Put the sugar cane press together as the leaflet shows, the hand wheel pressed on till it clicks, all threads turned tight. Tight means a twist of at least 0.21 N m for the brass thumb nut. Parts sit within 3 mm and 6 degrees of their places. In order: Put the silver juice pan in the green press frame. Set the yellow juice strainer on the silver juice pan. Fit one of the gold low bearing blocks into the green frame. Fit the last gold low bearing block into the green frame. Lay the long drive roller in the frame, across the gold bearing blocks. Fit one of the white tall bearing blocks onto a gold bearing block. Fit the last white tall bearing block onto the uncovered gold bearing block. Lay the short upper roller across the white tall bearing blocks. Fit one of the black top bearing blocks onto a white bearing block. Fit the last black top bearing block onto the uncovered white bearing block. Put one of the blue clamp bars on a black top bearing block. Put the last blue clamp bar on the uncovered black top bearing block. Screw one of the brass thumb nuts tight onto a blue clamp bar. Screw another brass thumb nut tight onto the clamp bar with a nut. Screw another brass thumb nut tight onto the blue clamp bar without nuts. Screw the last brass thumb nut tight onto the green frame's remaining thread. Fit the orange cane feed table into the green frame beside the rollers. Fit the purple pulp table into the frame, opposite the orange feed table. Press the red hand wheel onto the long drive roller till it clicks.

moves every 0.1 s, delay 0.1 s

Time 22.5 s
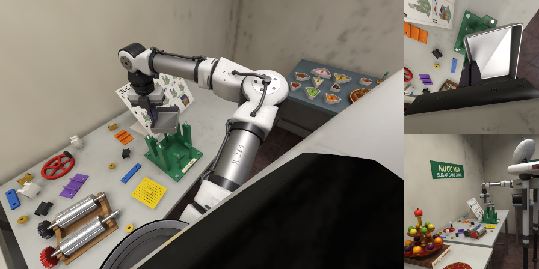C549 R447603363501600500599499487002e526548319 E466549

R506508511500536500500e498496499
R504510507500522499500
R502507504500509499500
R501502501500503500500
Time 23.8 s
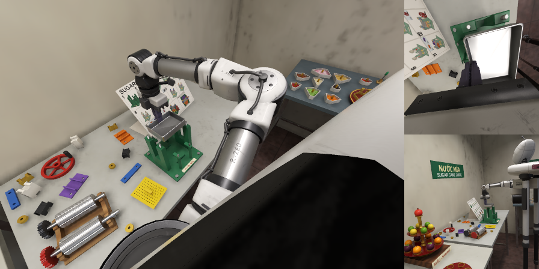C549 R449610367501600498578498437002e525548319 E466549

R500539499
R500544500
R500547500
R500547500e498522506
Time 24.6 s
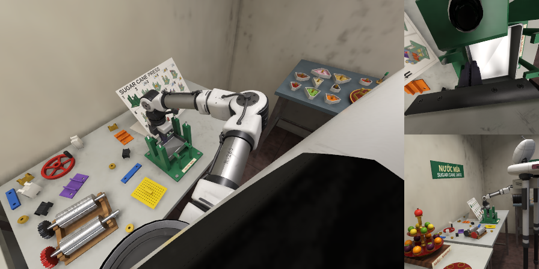C549 R449646367502600498578497438002e524565324 E466549

R500513500
hold
hold
hold
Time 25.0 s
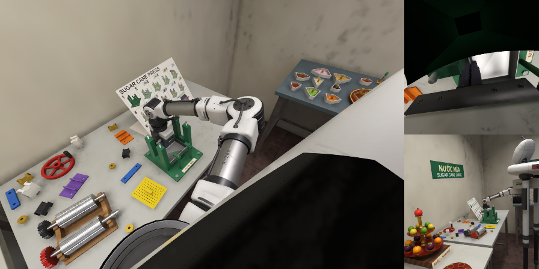C549 R449653367502600498578498437002e523568325 E466549

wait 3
R501502500
R501505500
R501507500
R500507501
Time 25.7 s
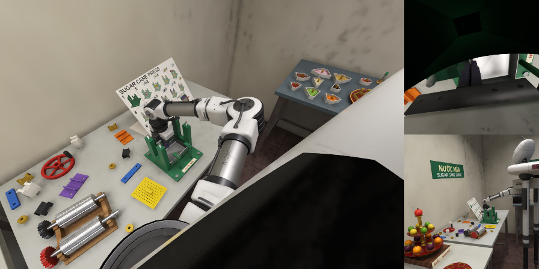C549 R449654367502600498578498437002e523569325 E466549

hold
R500502500
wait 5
R500500500500500499511
hold
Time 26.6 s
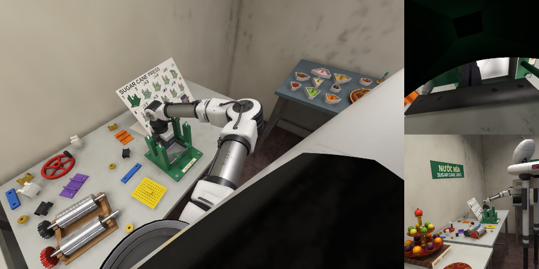C549 R449656367501600498578498437002e523570325 E466549

hold
R500501500500500500500
hold
R500500500
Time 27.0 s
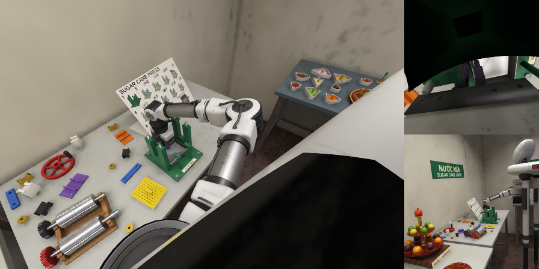C549 R449656367502600498578497437013e523570325 E466549

hold
hold
R500487500
R500471500
R500451501e504474495
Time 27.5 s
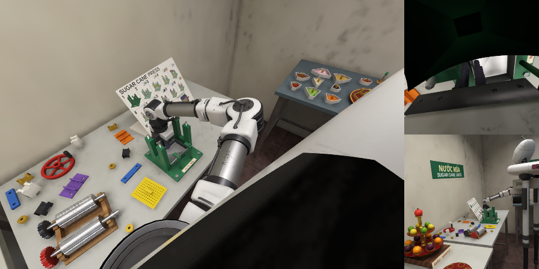C549 R449652367502600498578497437013e523569325 E466549

R501439500e504467493
R501432501e502464492
R500432500499500500538e501465491
R499432497e500467490
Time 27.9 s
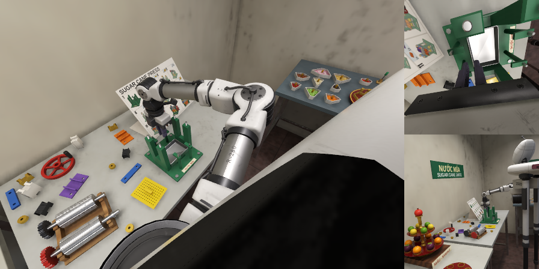C549 R449628367502600498578497438013e525557322 E466549

R498437490e501472490
R493456469500498500500e508490492
R488477448501495501500e513497492
R487496437501493501500e514498491
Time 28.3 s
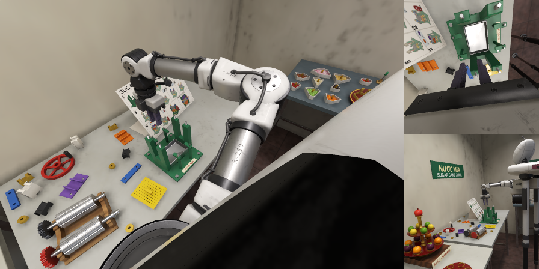C549 R447606358502600498579498439033e526547318 E466549

R487509436500493501500
R488527441500493501500
R489542448500494501500
R490553455500495501500e496516508
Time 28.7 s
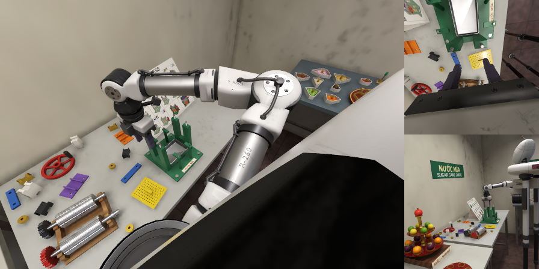C549 R442612334501600500585500447051e530547316 E466549

R491556460500496500500
R492556463500496500500
R493552467
R495540474499498501500
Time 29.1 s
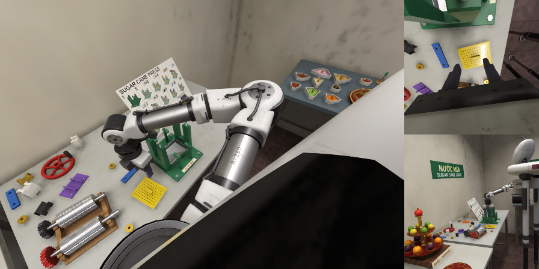C549 R439634318501600500588500452051e527555320 E466549

R497526483e492511506
R498513491e495503503
Re498502502
hold
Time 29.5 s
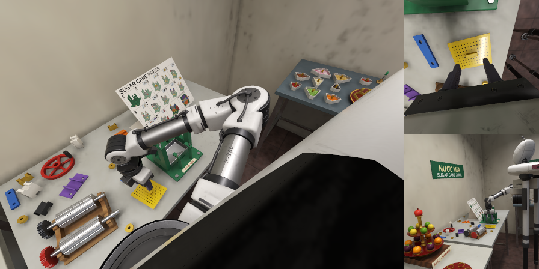C549 R437644312500600500588500453051e524560323 E466549

hold
hold
hold
hold
R501512501501500500500
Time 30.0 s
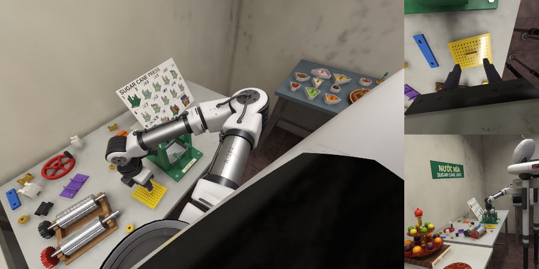C549 R437644312500600499588500453051e524562324 E466549

R501525501
R501533501
R501532501e494516504
R501526500
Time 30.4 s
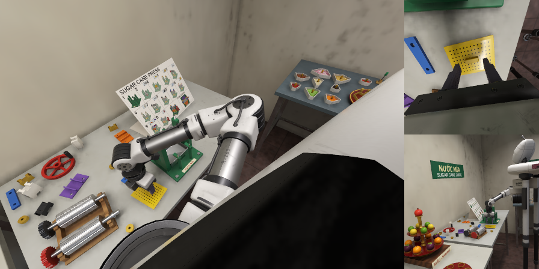C549 R438654312500600500588500453051e523566325 E466549

R500519499
R500510500
hold
hold
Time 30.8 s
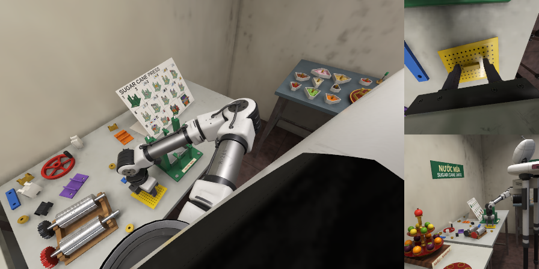C549 R438661312500600500588500453051e521570326 E466549

R500500500500500500460
R500500500500500500460
R500500500500500500460
hold
R500500500500500500460
R500500500500500500464
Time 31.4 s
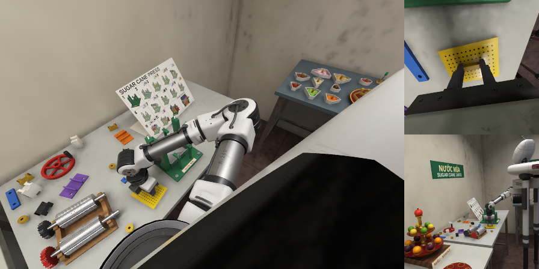C549 R438661312500600500588500453035e521570326 E466549

hold
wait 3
R500487500
R500473500
R500454500
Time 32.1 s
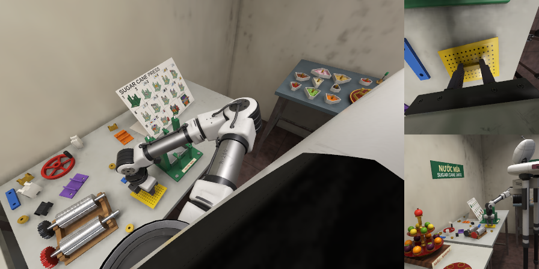C549 R438657312500600500588500453035e522570325 E466549

R500441500e507464490
R499434501e507460488
R500434502
R503435508500496500500
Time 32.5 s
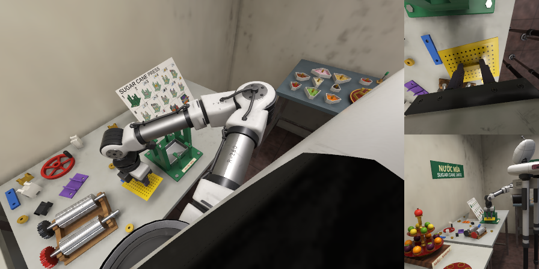C549 R438633312500600501588501453035e525556322 E466549

R508438517500490500500
R512443529499481500500
R516451538499471499500
R519466546499459499500e513509495
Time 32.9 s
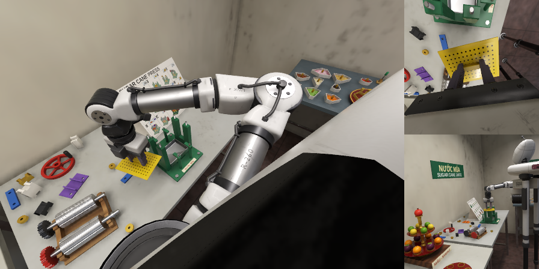C549 R441609320499600500595501470035e531548316 E466549

R522481552499450500500e511518499
R524493555499445500500e508524502
R524500555500446500500e506525503
R522507551501453500500e503521503
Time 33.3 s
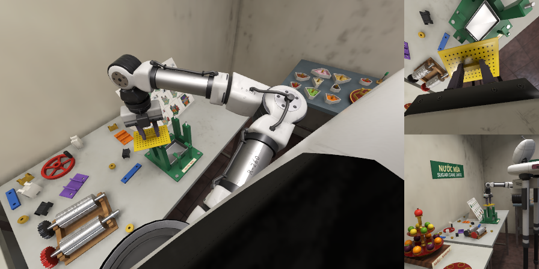C549 R450602341500600499592501539035e536555315 E466549

R519511545501463500500
R514512533500476499500
R509511522500486499500
R504507511
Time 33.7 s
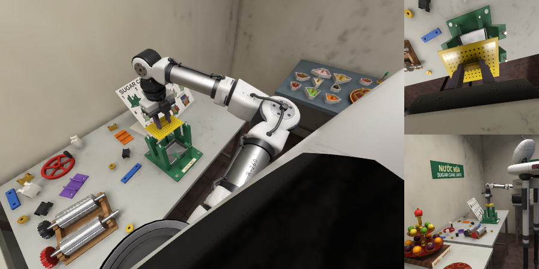C549 R457605357500600500565500576035e537562316 E466549

R502503504501498500500
hold
hold
hold
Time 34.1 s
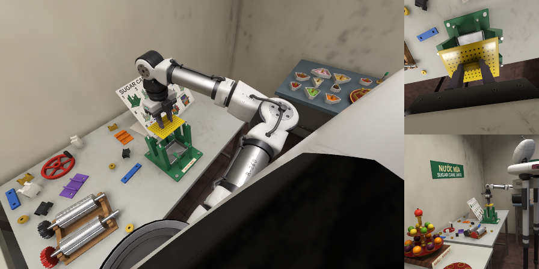C549 R458607359501600501563499578035e537564316 E466549

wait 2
R499510501500500501500
R499520502501500501500
R499528501
R500530500e503512499
R500535500e503514499
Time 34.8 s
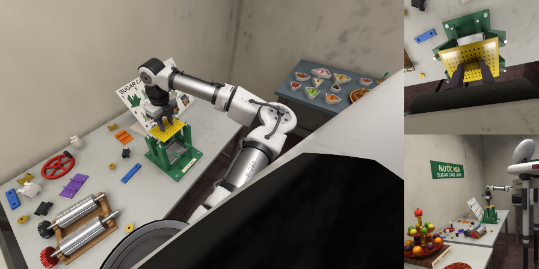C549 R458613359500600501563499578035e537568316 E466549

R500539500e503518499
R499542500e502522500
R499543500
R500543499
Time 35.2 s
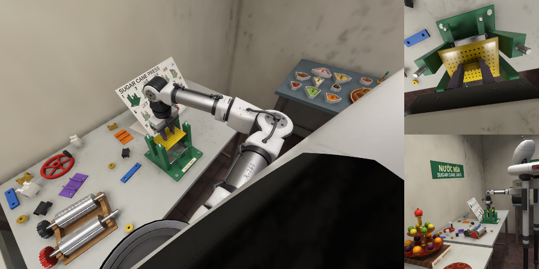C549 R458628360500600501563499578035e538574316 E466549

R500542499
R500533500e500514499
R500523500
R500511500
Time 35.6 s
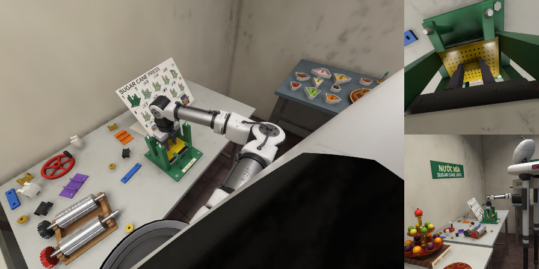C549 R458645360500600501563499578035e538583316 E466549

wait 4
R500500500
hold
hold
R501502500
R502505500
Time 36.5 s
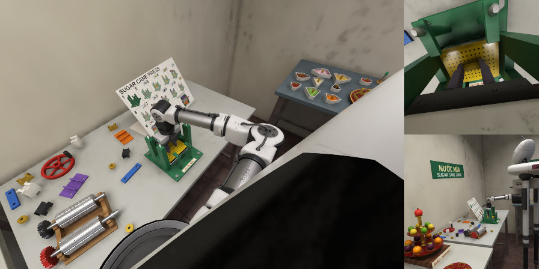C549 R458648360500600501563499578035e538585316 E466549

R502507500
R501506500
R500504500
hold
